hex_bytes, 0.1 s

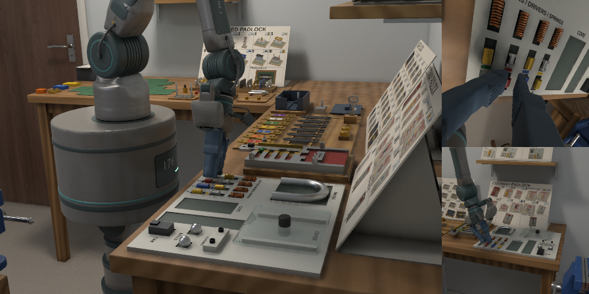R -33 388 1101, -14 90 -40, -29 -43 -86, 13. Base. Camera 423, -1 29 96, 100 3 0

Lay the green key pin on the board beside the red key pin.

806822799800800800DA4800800800
